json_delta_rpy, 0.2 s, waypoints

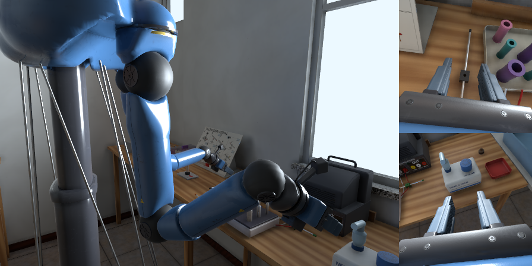R 427 -440 283, 82 7 -57, 9 -100 0, 40. L 633 441 93, 77 20 -61, 22 -97 -4, 46. Base. Camera -20 -829 578, 34 92 -18, 94 -35 1

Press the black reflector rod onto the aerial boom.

{"right": {"position": {"x": 0.8, "y": 1.5, "z": 0.9}, "rotation": {"roll": -0.1, "pitch": 0.0, "yaw": 0.0}}, "left": {"position": {"x": 5.7, "y": -2.7, "z": -23.3}, "rotation": {"roll": -2.3, "pitch": -3.5, "yaw": -0.4}}, "base": {"forward": -0.1, "left": 0.1, "turn_left": 0.0}}
